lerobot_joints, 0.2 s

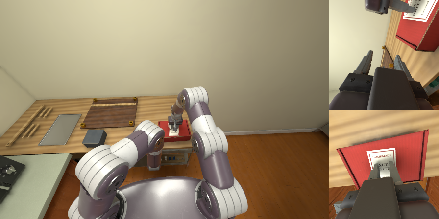R joints -8 59 -2 95 -3 20 11, 529 -126 91, 13 0 -99, -1 -100 0, 30. L joints -43 32 64 91 41 -83 -85, 455 24 159, 97 -1 -22, -22 0 -97, 64. Torso joints 877. Base. Camera 22 -8 851, 67 -6 -74, -9 -100 0
{"right_j1.pos": -8.1, "right_j2.pos": 59.0, "right_j3.pos": -1.7, "right_j4.pos": 95.5, "right_j5.pos": -2.6, "right_j6.pos": 19.7, "right_j7.pos": 11.0, "right_grip.pos": 31, "left_j1.pos": -42.7, "left_j2.pos": 32.2, "left_j3.pos": 64.0, "left_j4.pos": 91.2, "left_j5.pos": 41.2, "left_j6.pos": -82.7, "left_j7.pos": -85.1, "left_grip.pos": 68, "t1.pos": 876.7, "forward.pos": 0.0, "left.pos": 0.0, "turn_left.pos": 0.0}

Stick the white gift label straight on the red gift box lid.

{"right_j1.pos": -8.7, "right_j2.pos": 53.8, "right_j3.pos": 0.2, "right_j4.pos": 102.3, "right_j5.pos": -3.2, "right_j6.pos": 16.2, "right_j7.pos": 12.1, "right_grip.pos": 32, "left_j1.pos": -35.5, "left_j2.pos": 26.9, "left_j3.pos": 64.7, "left_j4.pos": 96.6, "left_j5.pos": 34.6, "left_j6.pos": -83.3, "left_j7.pos": -85.4, "left_grip.pos": 75, "t1.pos": 876.7, "forward.pos": 0.0, "left.pos": 0.1, "turn_left.pos": 0.0}
